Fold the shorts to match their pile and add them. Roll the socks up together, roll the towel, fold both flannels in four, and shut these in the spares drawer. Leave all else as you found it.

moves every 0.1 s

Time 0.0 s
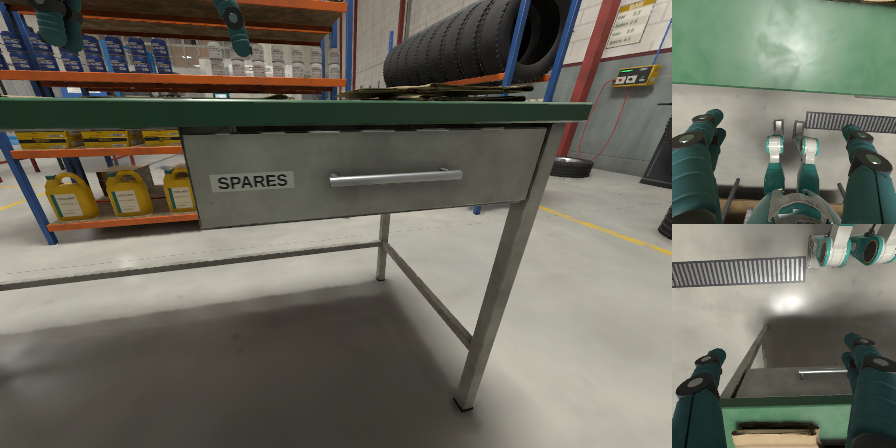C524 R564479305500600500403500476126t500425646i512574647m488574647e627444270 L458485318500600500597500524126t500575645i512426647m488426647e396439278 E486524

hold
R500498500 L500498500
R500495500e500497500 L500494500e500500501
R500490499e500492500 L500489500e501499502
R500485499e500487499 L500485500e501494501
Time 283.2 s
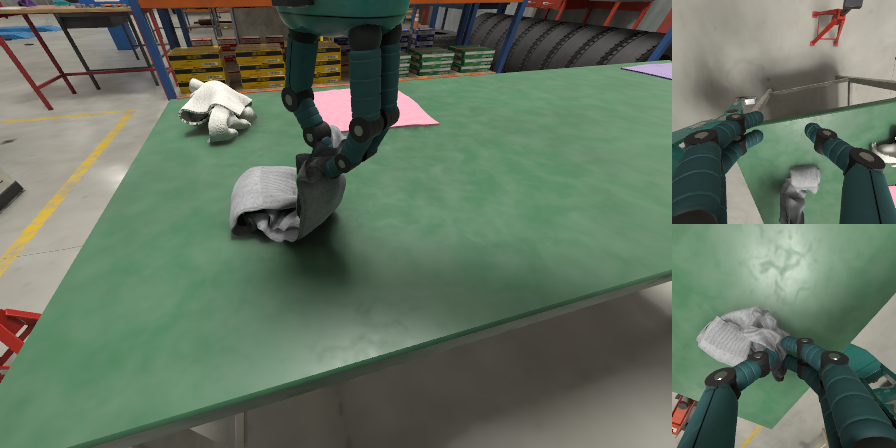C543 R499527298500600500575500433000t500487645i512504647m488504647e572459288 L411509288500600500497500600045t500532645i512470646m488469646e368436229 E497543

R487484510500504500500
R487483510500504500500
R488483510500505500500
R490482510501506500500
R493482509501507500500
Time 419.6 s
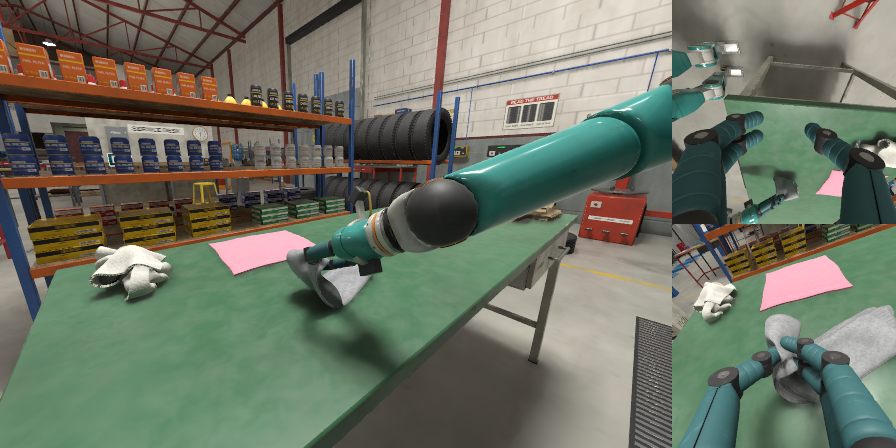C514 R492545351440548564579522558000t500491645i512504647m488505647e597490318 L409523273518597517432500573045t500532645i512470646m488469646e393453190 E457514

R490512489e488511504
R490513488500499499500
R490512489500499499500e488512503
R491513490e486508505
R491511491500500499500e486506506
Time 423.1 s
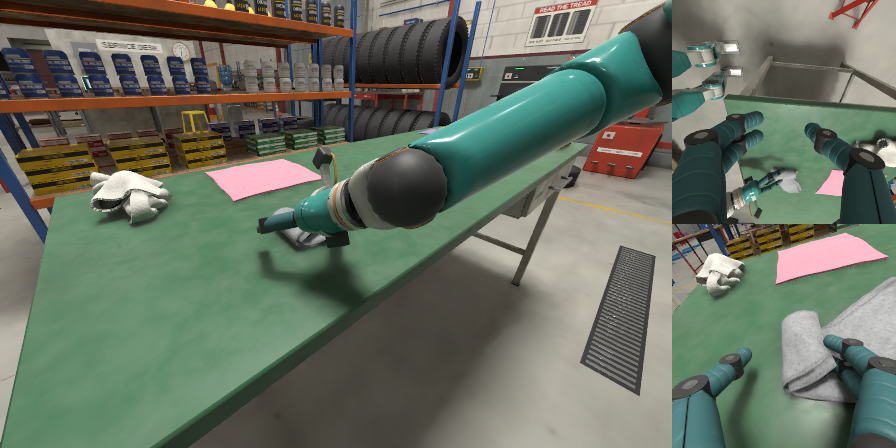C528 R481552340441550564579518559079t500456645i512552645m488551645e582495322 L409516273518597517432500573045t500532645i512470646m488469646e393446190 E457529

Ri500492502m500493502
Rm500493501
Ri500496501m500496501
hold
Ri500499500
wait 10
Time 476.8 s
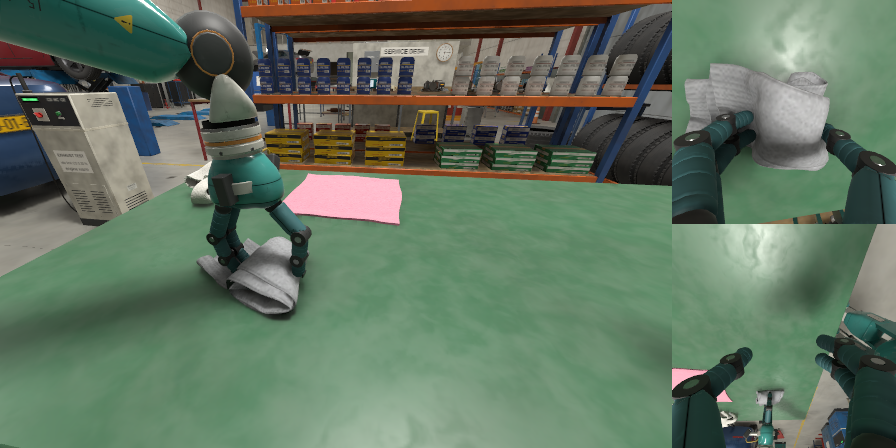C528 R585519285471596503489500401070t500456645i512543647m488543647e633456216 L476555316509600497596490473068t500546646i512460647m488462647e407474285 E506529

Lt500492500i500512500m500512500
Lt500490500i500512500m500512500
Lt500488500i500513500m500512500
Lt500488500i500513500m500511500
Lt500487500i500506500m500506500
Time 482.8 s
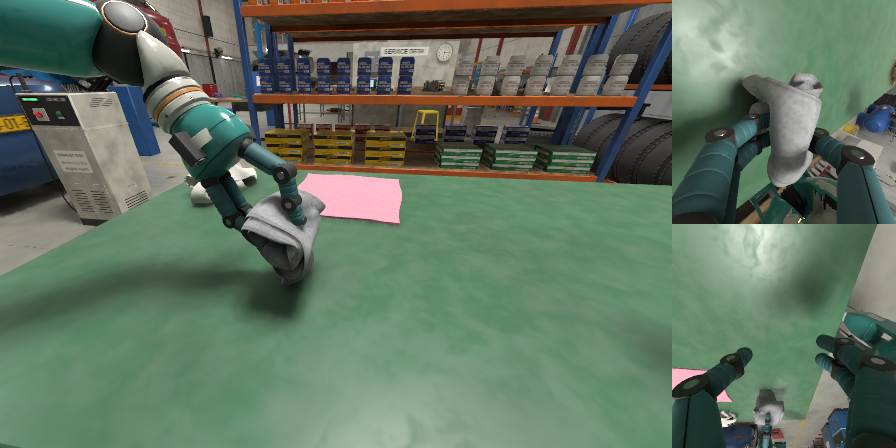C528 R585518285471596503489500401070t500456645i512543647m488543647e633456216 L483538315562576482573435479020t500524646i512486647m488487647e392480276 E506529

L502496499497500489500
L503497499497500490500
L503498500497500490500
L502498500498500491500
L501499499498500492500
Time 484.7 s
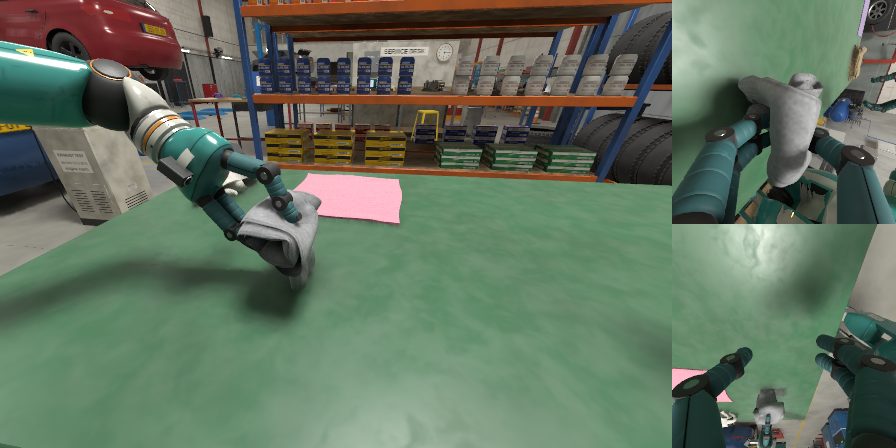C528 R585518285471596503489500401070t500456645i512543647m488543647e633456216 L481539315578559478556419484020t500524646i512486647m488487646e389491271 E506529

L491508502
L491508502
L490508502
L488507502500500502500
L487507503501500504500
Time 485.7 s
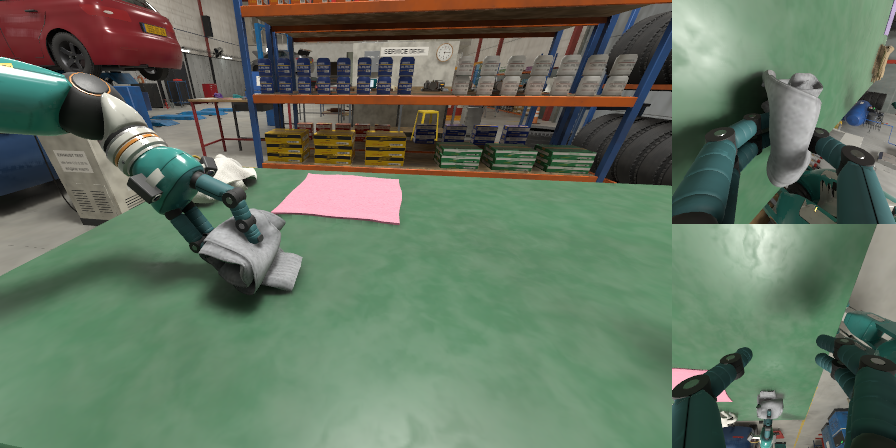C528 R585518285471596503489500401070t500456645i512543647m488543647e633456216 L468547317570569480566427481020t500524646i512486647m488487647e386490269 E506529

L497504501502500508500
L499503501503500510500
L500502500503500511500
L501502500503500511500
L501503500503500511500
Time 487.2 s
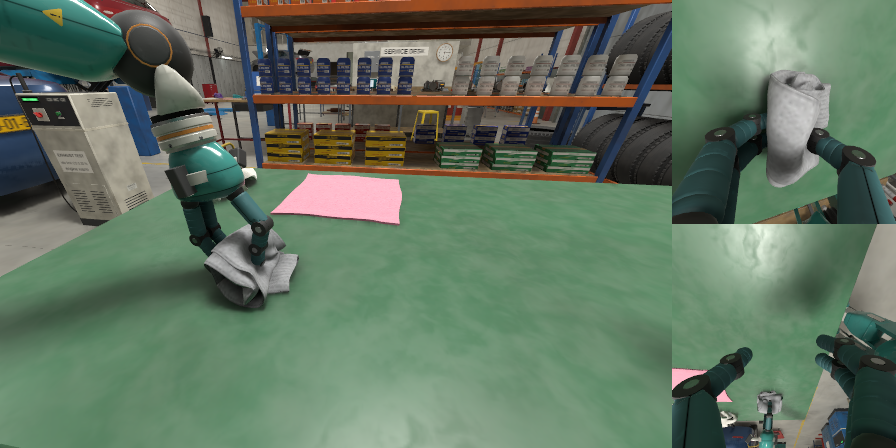C528 R585519285471596503489500401070t500456645i512543647m488543647e633456216 L468552318522597494594477473020t500523645i512486647m488486647e396476279 E506529

L501501500502500508500i500505498m500505498
L501500500502500507500t500494498m500506498
L500500499501500504500m500505498
Lt500496499i500504499
Lm500504499
Lt500495499
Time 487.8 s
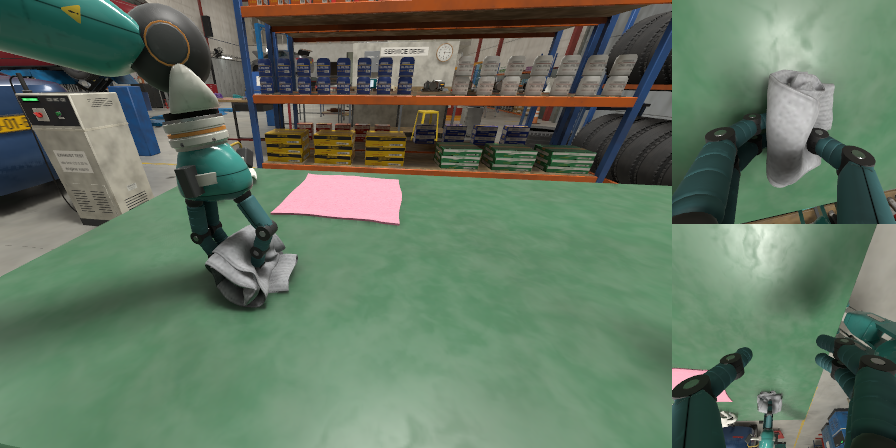C528 R585519285471596503489500401070t500456645i512543647m488543647e633456216 L468553317514599496595485473019t500522645i512486647m488486647e399474281 E506529

hold
Lt500495499
L501500500500500501500t500496499
L502500500501500505500t500497499
L503499500502500508500i500503499m500504499
L504499499503500509500m500503499
L504499499503500510500
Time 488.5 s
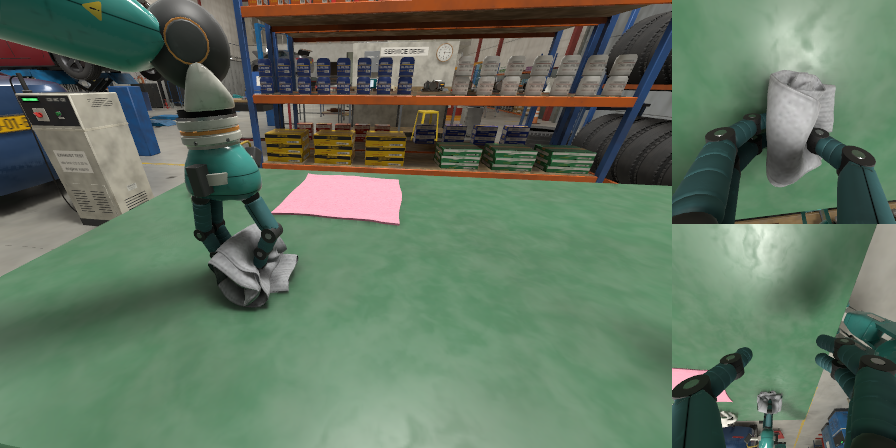C528 R585519285471596503489500401070t500456645i512543647m488543647e633456216 L468552317504600499596496473020t500523645i512485647m488486647e403473283 E506529

L504500499503500510500
L504500499503500511500m500504498
L504500498503500512500
L505499499504500512500i500504498
L505500499504500512500t500496499
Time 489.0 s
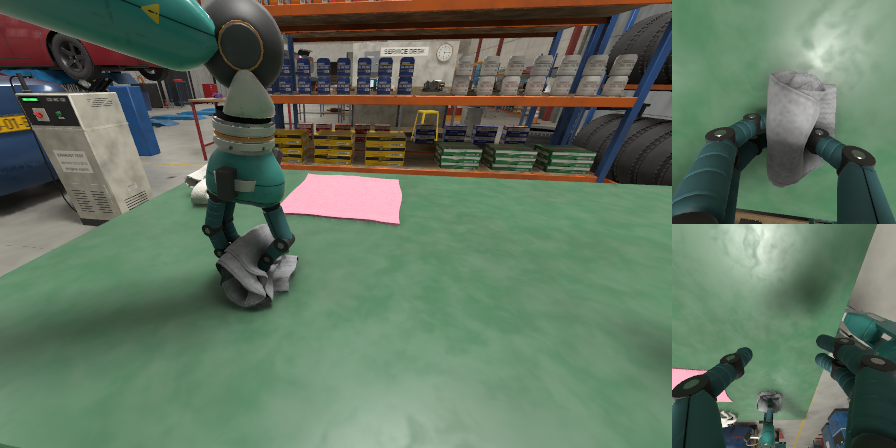C528 R585519285471596503489500401070t500456645i512543647m488543647e633456216 L470552317483598505595518473020t500523645i512485647m488487647e414471288 E506529

L505500499503500513500t500495499i500505498m500504499
L505500498503500513500m500505499
L506500498504500512500m500505498
L505501499503500512500t500495499m500505498
L505500499503500512500t500496499
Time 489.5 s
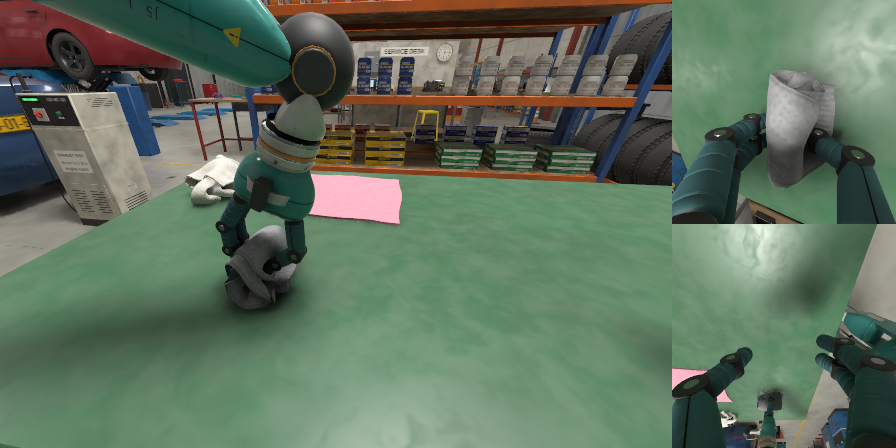C528 R585519285471596503489500401070t500456645i512543647m488543647e633456216 L472552316460591511588541475018t500522645i512486647m488487647e429471291 E506529

L505500498503500511500
L504501498503500511500i500504499m500504499
L504501499503500511500
L504501499503500510500t500497499
L504501499502500509500m500504499
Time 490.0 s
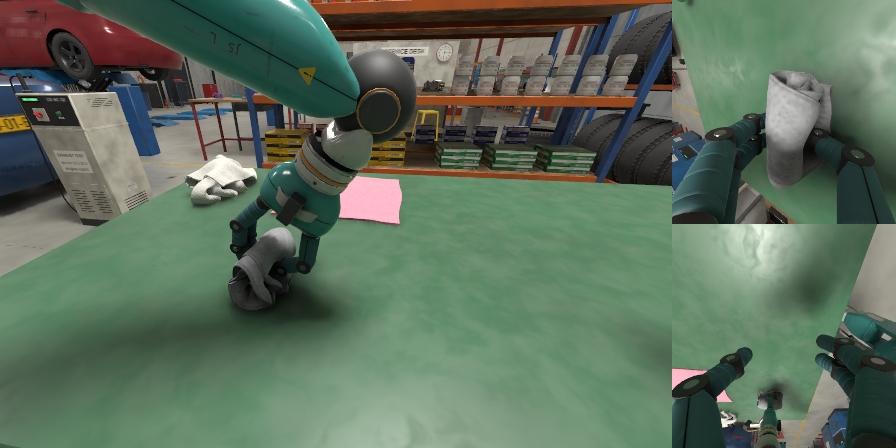C528 R585519285471596503489500401070t500456645i512543647m488543647e633456216 L474552316442580516577560478019t500522645i512485647m488487647e442473291 E506529

L503500499502501507500i500504499
Lm500503499
L500500500
Lt500498500
hold
Lt500499500i500502499m500501499
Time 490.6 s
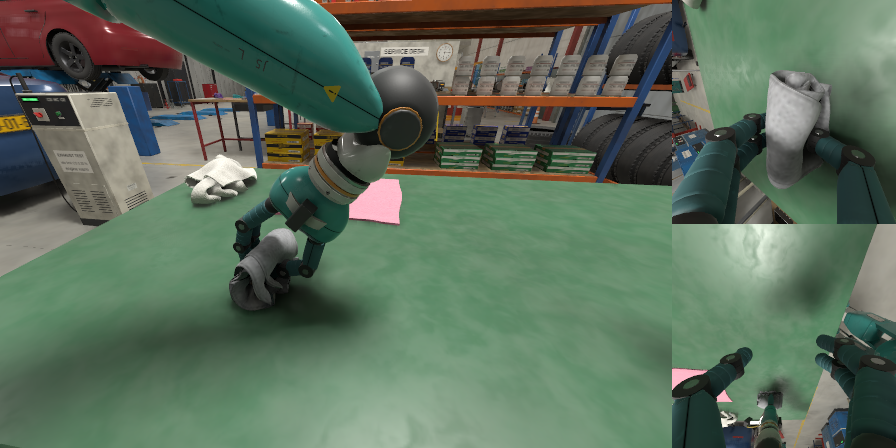C528 R585519285471596503489500401070t500456645i512543647m488543647e633456216 L475552316438576518573565479020t500523645i512485647m488486647e446474291 E506529

L501498500t500508501i500490501m500490501
L501497500500500499500t500520501i500476501m500474501
L502496499t500525500i500470499m500474500
L502496499499500499500t500520499i500475498m500476498
L502497500499500499500t500515499m500485498
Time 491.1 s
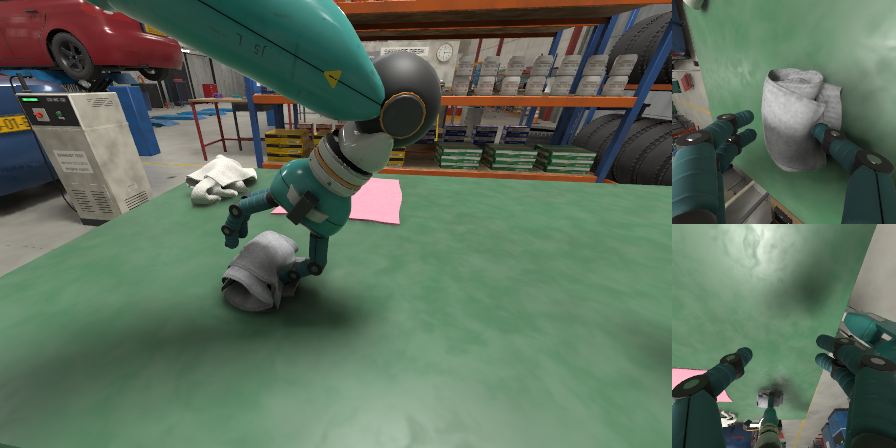C528 R585519285471596504489500401070t500456645i512543647m488543647e633456216 L476550315439577517574563479068t500543646i512456647m488459647e446473291 E506529

L501498500500500499500t500512499i500493499
L501498499500500499500t500511499
L502497499t500509499m500498500
L502497499499500499500
L502497499
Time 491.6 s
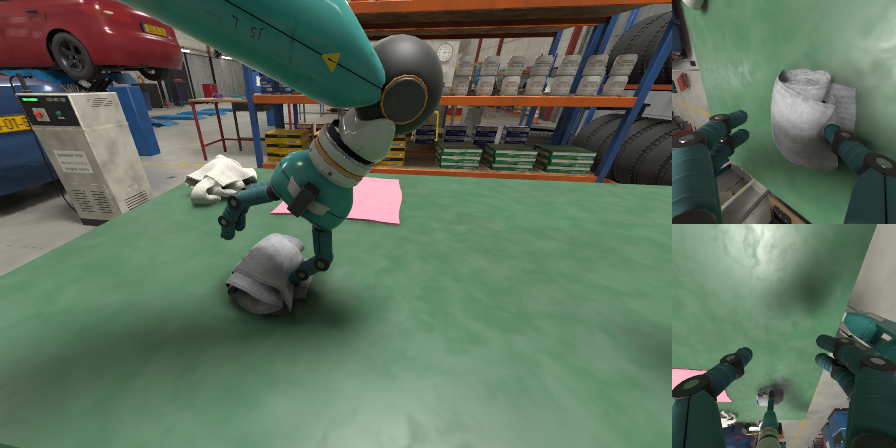C528 R585519285471596503489500401070t500456645i512543647m488543647e633456216 L477548315441579517576562478084t500554645i512452647m488453647e445471291 E506529

L501497500500500499500t500502500
L501497500t500497501
L501498500500499499500t500495501
Lt500495501
L500500500500500500500t500496500
Lt500498500
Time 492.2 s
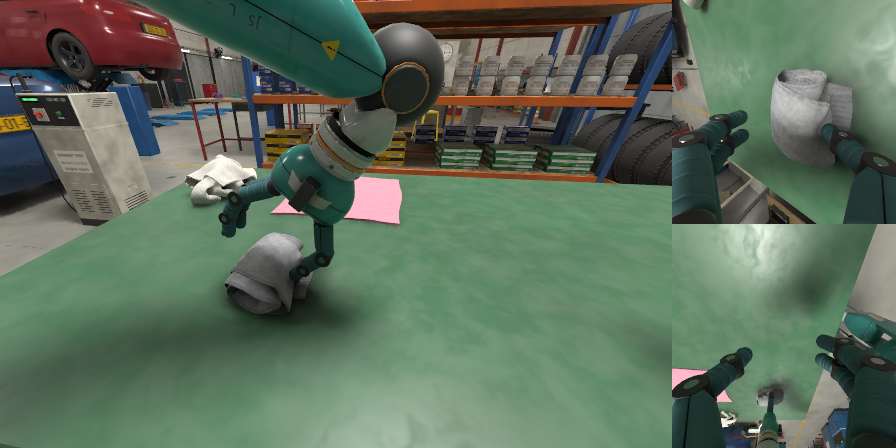C528 R585519285471596503489500401070t500456645i512543647m488543647e633456216 L477547315442579516576561478080t500550645i512452647m488452647e445470291 E506529

hold
hold
L503496500499500498500
L506489499499500496500
L508484498499500494500
L508482498498500492500
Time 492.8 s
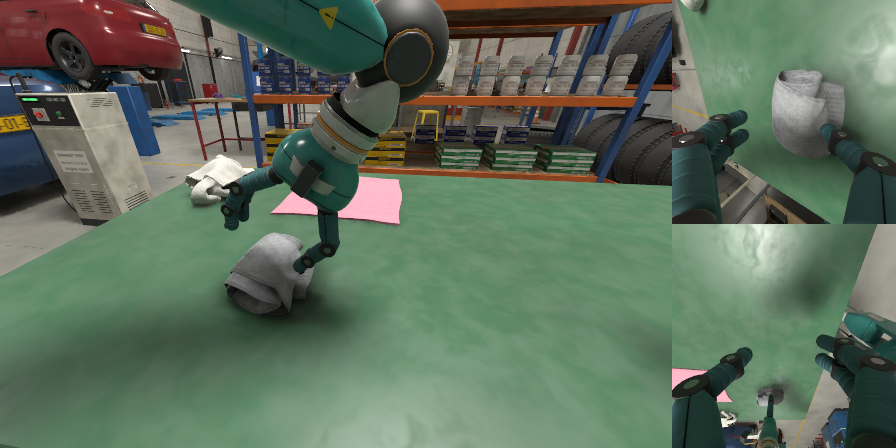C528 R585519285471596503489500401070t500456645i512543647m488543647e633456216 L480543314446583516580556478080t500549645i512452647m488452647e443468291 E506529

L506481499497500491500
L503480500497499490500e483484500
L499480501497499489500
L497481503497498488500
L496481504497498487500
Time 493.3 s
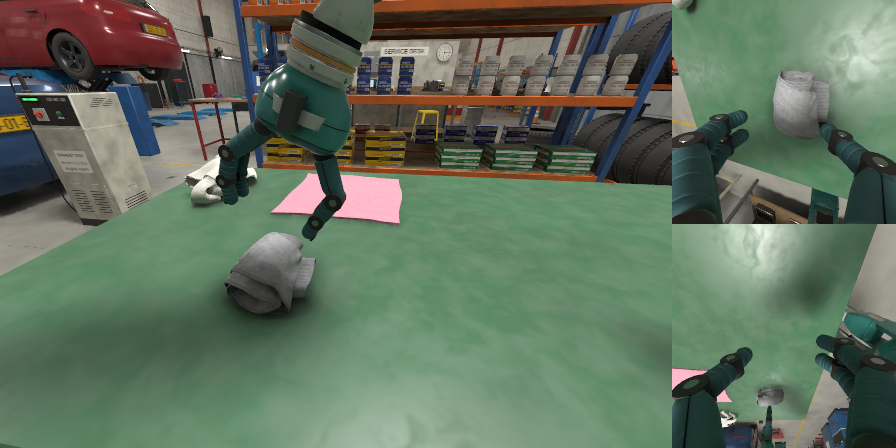C528 R585518285471596503489500401070t500456645i512543647m488543647e633456216 L481532314464593510590538477080t500549645i512452647m488452647e432460291 E506529

L495482505497498487500
L493483506496498488500
L492484508496498488500
L490485509497498488500
L488486509498498489500
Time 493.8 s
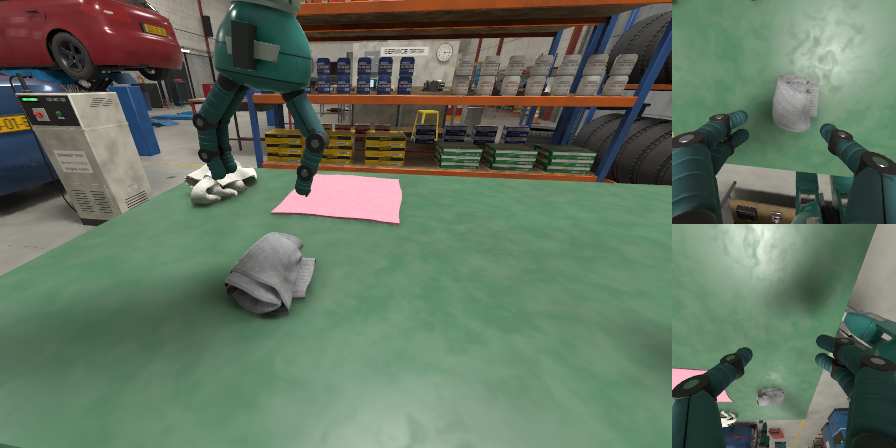C528 R585519285471596503489500401070t500456645i512543647m488543647e633456216 L478523318487599503597514478080t500549645i512452647m488452647e417457288 E506529

L488488508498499490500
L488490508498499491500
L491493506498499494500
hold
hold
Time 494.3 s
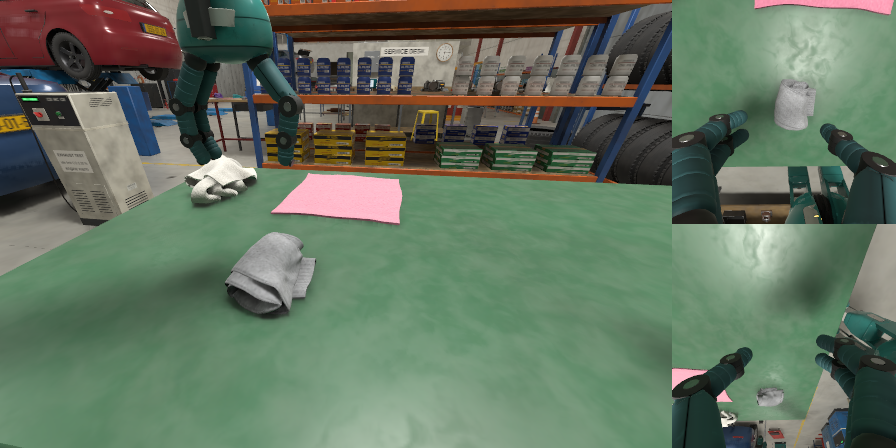C528 R585518285471596503489500401070t500456645i512543647m488543647e633456216 L473518321500600500598500480080t500549645i512452647m488452647e408457285 E506529

hold
hold
L497502504502503502500t500495500i500506500m500506500
L494503509504507504500t500488500i500512500m500512500
L493504511505508505500i500512500
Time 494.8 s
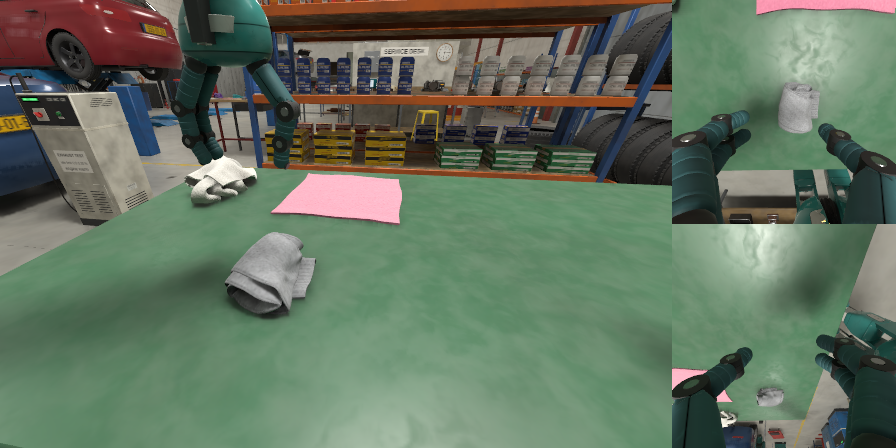C528 R585518285471596503489500401070t500456645i512543647m488543647e633456216 L472519323497600503597504475071t500545645i512457647m488457647e409457285 E506529

L492504512505509506500t500491500i500510500m500510500
L491504513506510506500i500505500m500505500
L490504514506510506500t500496500i500503500m500503500
L490504514506510507500t500495499i500504499m500504499
L490504514507511507500t500498500i500501500m500501500
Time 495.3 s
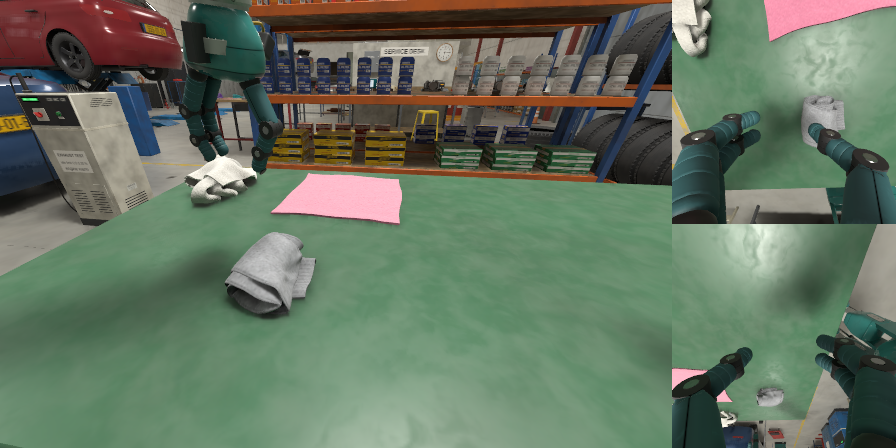C528 R585518285471596503489500401070t500456645i512543647m488543647e633456216 L467521331487598515589518458051t500535645i512466646m488466647e410457285 E506529

L490505515507511507500t500496500i500503500m500504500
L489505516507511507500t500500501i500499500m500499500
L489505516507512507500
L489505516507512507500i500499500
L488506516508512508500t500501500
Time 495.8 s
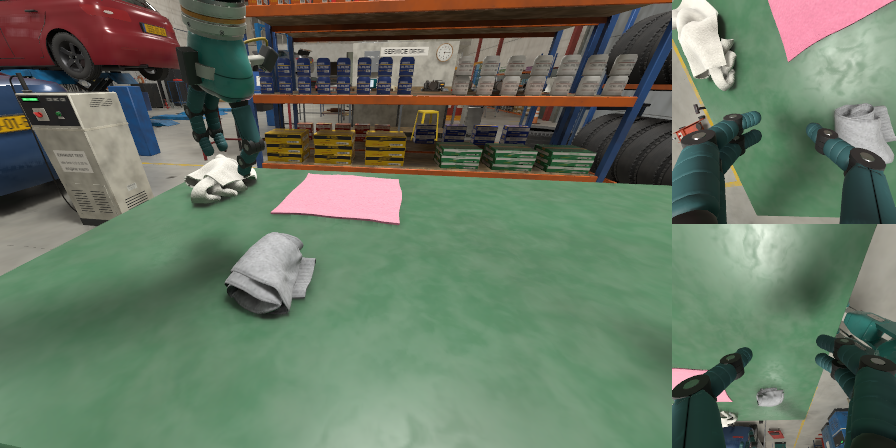C528 R585518285471596503489500401070t500456645i512543647m488543647e633456216 L460524340479593532574536444049t500534646i512467646m488467646e409457285 E506529

L488506516508513508500
L488505516507512507500
L489505516507512507500
L489506516507512507500
L488506515507512507500
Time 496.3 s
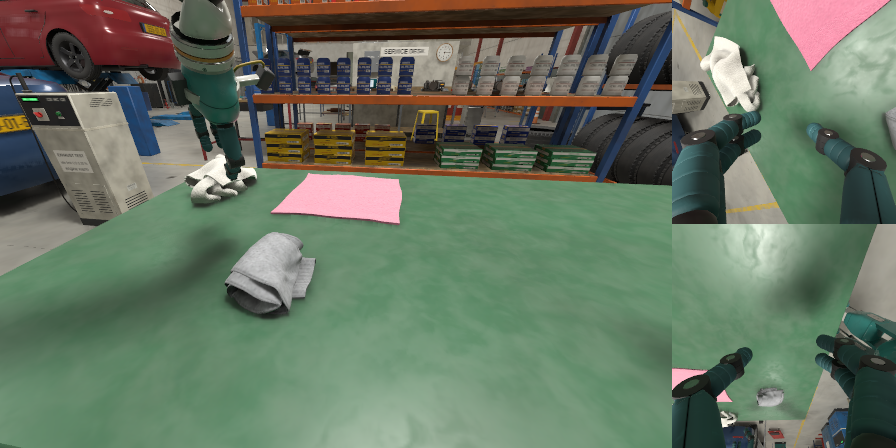C528 R585519285471596503489500401070t500456645i512543647m488543647e633456216 L454527350476584550553554435050t500534646i512467646m488467646e406459284 E506529

L488506515507511507500
L489505515507511507500
L489505514507511507500
L490504514506510506500
L491505513505510505500
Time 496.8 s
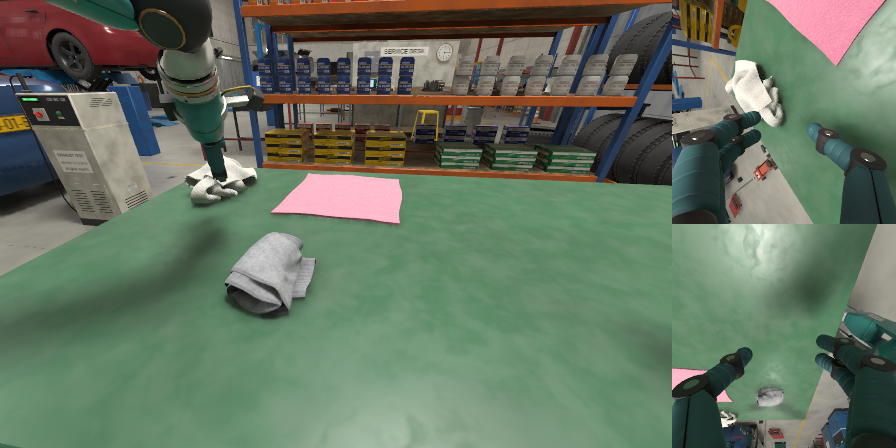C528 R585519285471596503489500401070t500456645i512543647m488543647e633456216 L448529358478573564531568433050t500534646i512467646m488467646e402461282 E506529

L491504512506509505500
L491504511506508505500
L493504510504507505500
L496502506502504503500
hold
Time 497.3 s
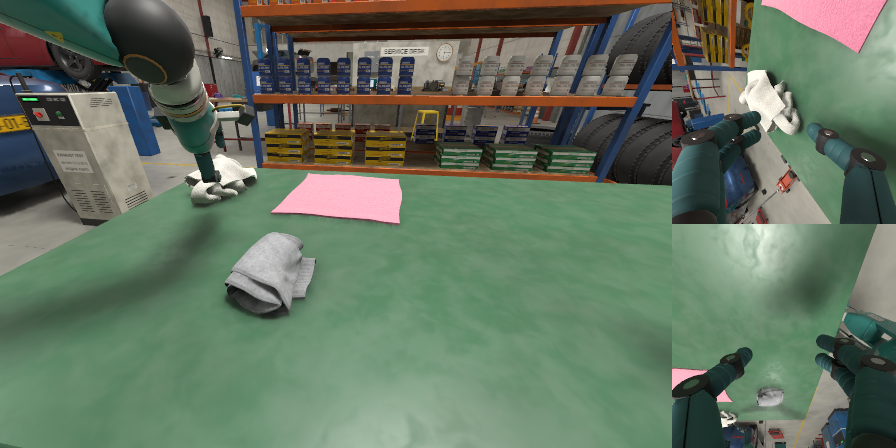C528 R585518285471596503489500401070t500456645i512543647m488543647e633456216 L444531364481566573516575436050t500534646i512467646m488467646e400462281 E506529

hold
hold
L500500507500501500500t500504499i500496500m500496500
L499500515t500505499i500495500m500495500
L499501518t500504500
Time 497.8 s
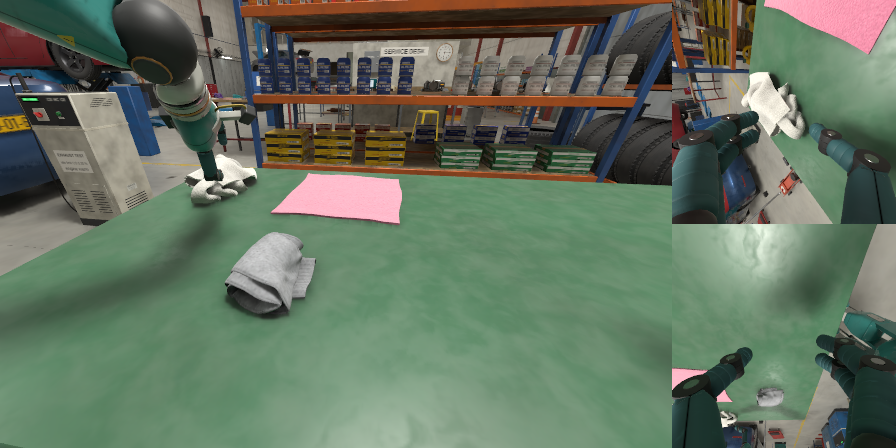C528 R585518285471596503489500401070t500456645i512543647m488543647e633456216 L444531368482566573515575436057t500538645i512464646m488463646e401463282 E506529

L499501519
L500502520500501500500m500499500
L499503520
L498504519501501500500
L498504519
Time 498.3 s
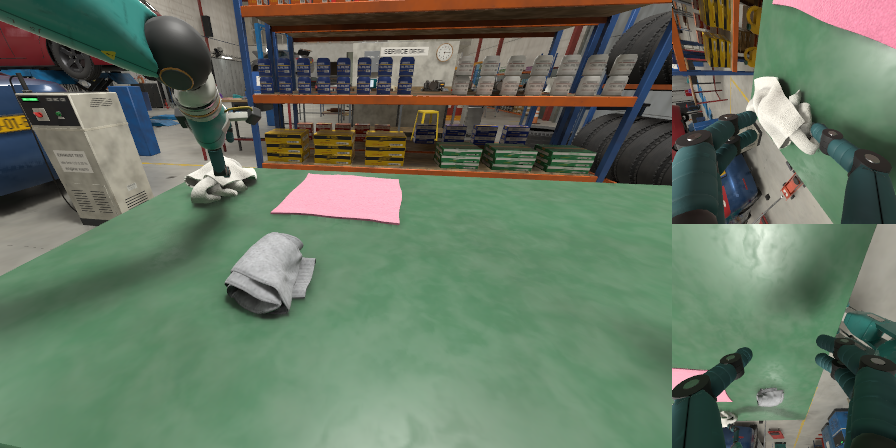C528 R585519285471596503489500401070t500456645i512543647m488543647e633456216 L443533379483566573515575436059t500539646i512462646m488462646e406466285 E506529

L499504518500502500500
L498505517
L498506515
L498507514500501500500
L498507513
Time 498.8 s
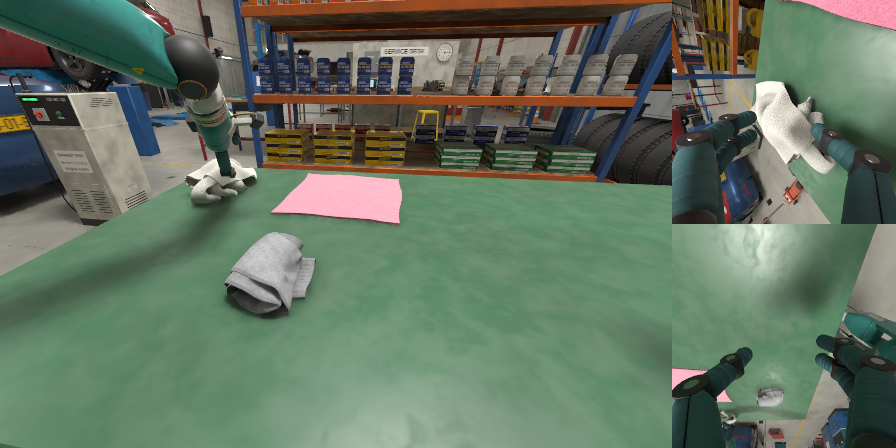C528 R585519285471596503489500401070t500456645i512543647m488543647e633456216 L442536388484566574513575435059t500539646i512462646m488462646e412470287 E506529

L497507511501501500500
L497508509
L498511507
L498513506
L498514506
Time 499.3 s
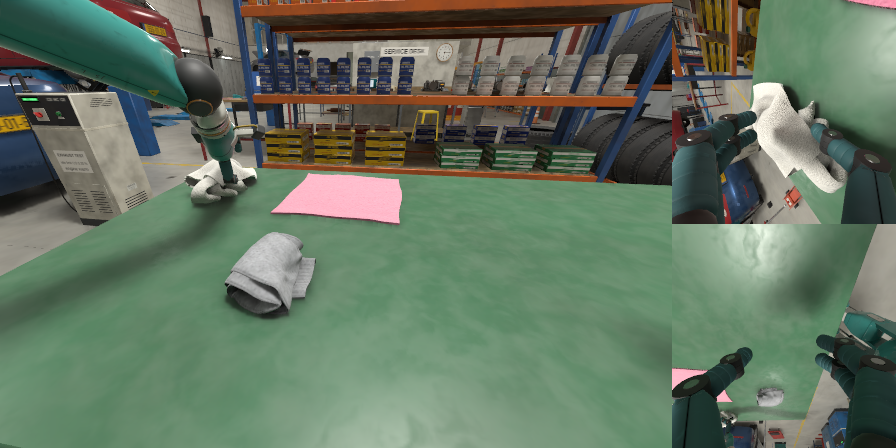C528 R585519285471596503489500401070t500456645i512543647m488543647e633456216 L441542393485565574513576436059t500539646i512462646m488462646e416475288 E506529

L498515505
L498513503
L499508501
hold
hold
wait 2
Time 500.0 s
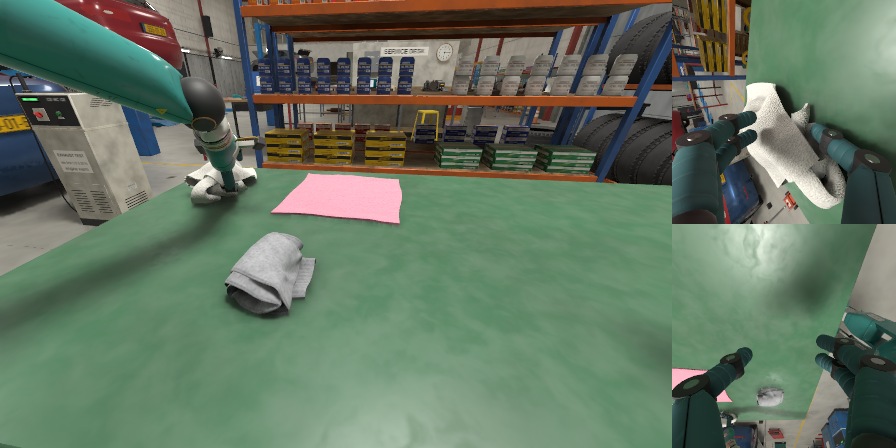C528 R585518285471596503489500401070t500456645i512543647m488543647e633456216 L440546394485565574513576436059t500539646i512462646m488462646e419479288 E506529

L499501499501500500500
L499501498503500500500
L498502498503500500500
L497501499503500501500
L496501500503501501500
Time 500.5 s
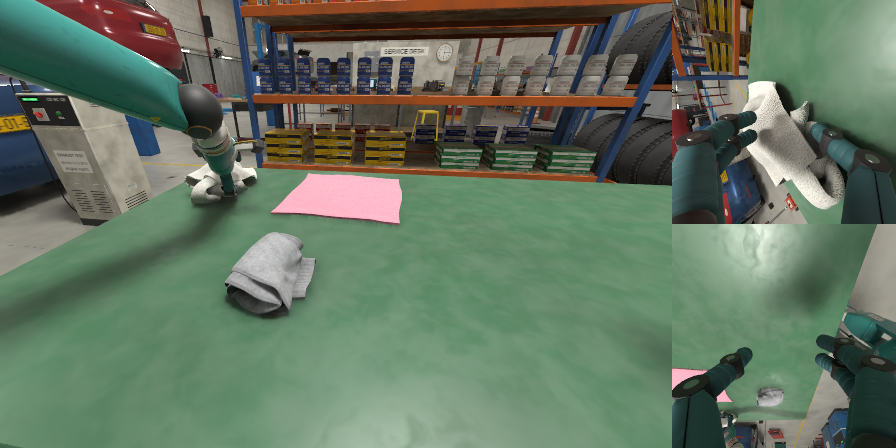C528 R585519285471596503489500401070t500456645i512543647m488543647e633456216 L439547393485562577512578439059t500539646i512462646m488462646e417480288 E506529

L495501500503500501500
L493500500
L492500500501500500500
L491500501
L492499501
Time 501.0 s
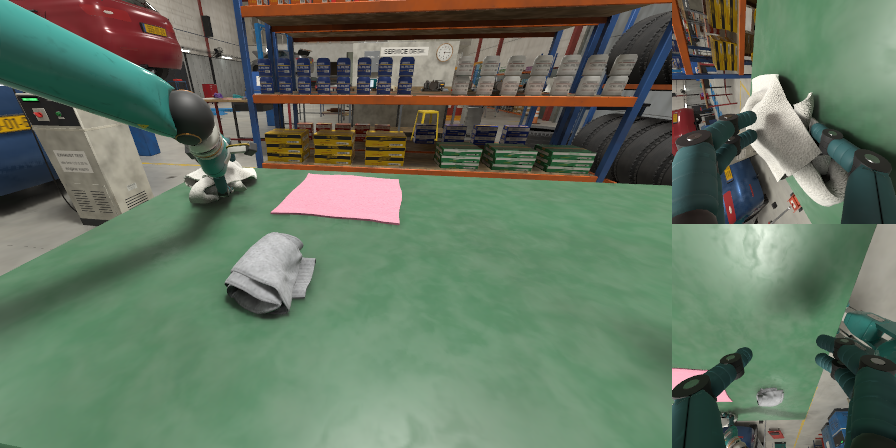C528 R585519285471596503489500401070t500456645i512543647m488543647e633456216 L436547393484559579511580442059t500539646i512462646m488462646e414480287 E506529

L492497501
L494497501
L495497501
hold
hold
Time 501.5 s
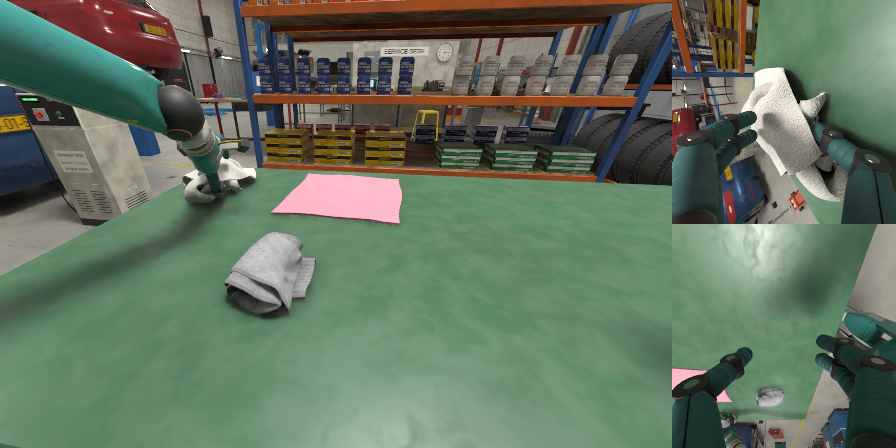C528 R585518285471596503489500401070t500456645i512543647m488543647e633456216 L432545394484559579512580442059t500539646i512462646m488462646e413479286 E506529

hold
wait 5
L499500499500497500500
L499499499500494500500
L500498500500493500500
L500499501500492500500
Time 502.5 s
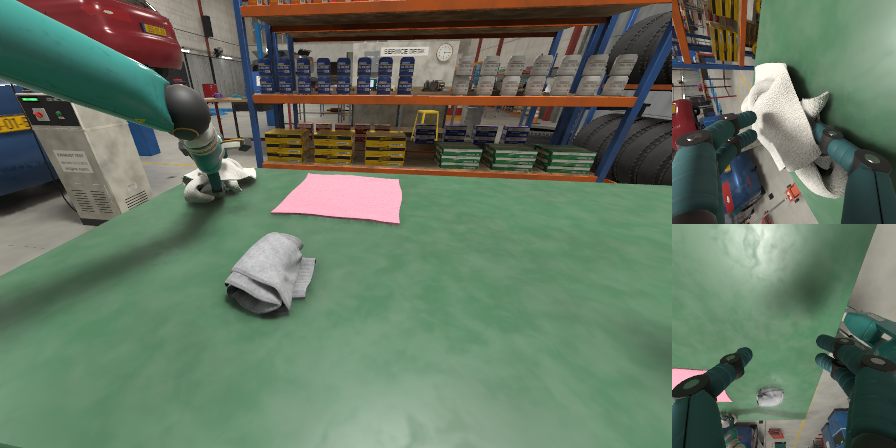C528 R585518285471596503489500401070t500456645i512543647m488543647e633456216 L432545394479559578516580443059t500539646i512462646m488462646e414480287 E506529

L499499500500491500500
L498499500500490500500
L497498500500490500500
L497498500500491500500
L495499500500491500500
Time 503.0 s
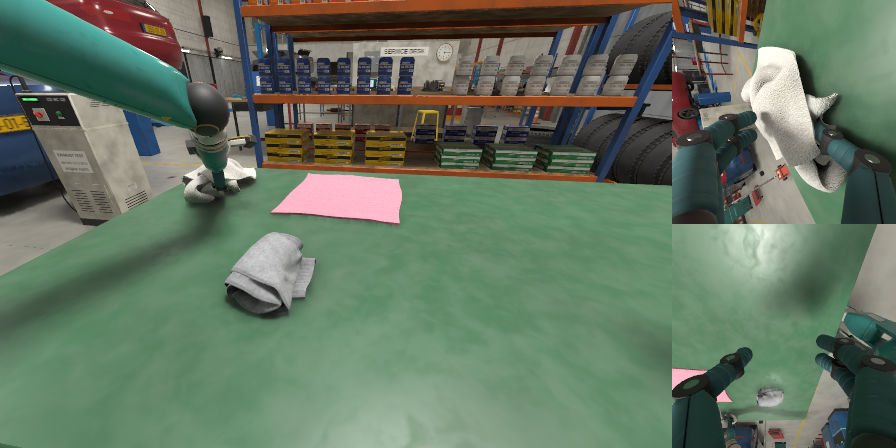C528 R585519285471596503489500401070t500456645i512543647m488543647e633456216 L430544393465560573526580446059t500539646i512462646m488462646e421481289 E506529

L493499500500491500500
L491499501500492501500
L492499501500494501500
L496500500500497500500
L499500500500499500500
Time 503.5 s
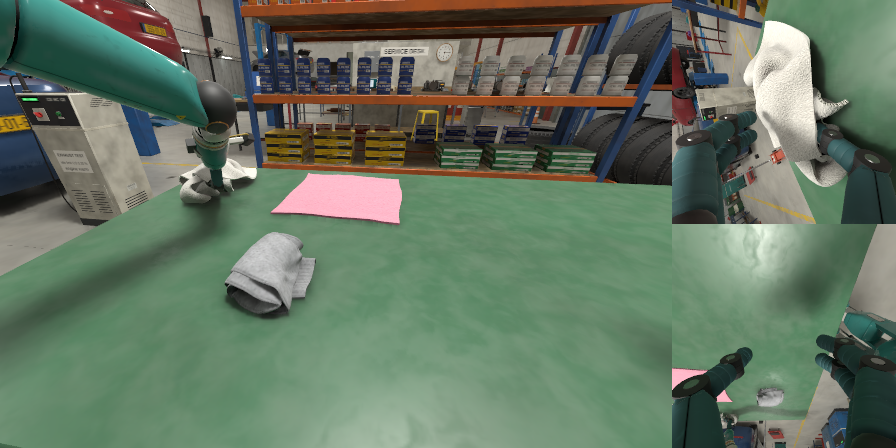C528 R585519285471596503489500401070t500456645i512543647m488543647e633456216 L427544394457560568532580450059t500539646i512462646m488462646e426483289 E506529

hold
hold
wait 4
L500501499t500495500i500505500m500505500
L500502498
L500502498t500495500m500505500
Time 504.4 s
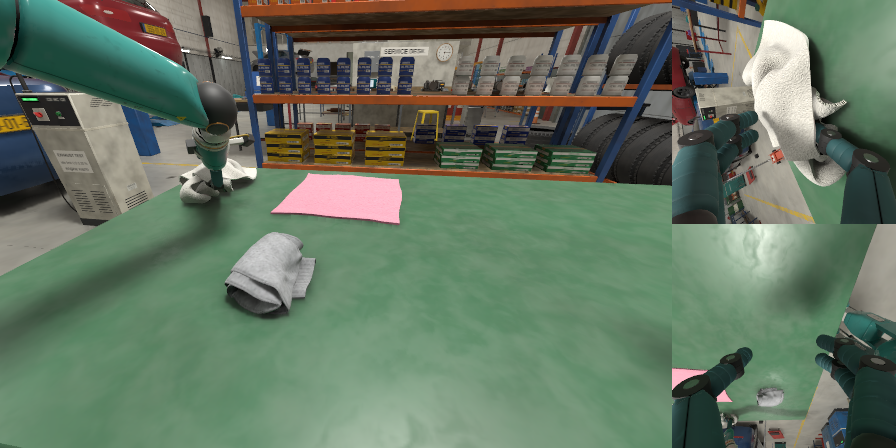C528 R585519285471596503489500401070t500456645i512543647m488543647e633456216 L427544393456559568532580450054t500536646i512465646m488465646e426483289 E506529

L500502499t500495500i500505500m500505500
L501502499t500495500i500505500m500505500
L501502498t500495500m500505500
L501502498t500495500i500505500m500505500
L500503498t500494500i500505500m500505500
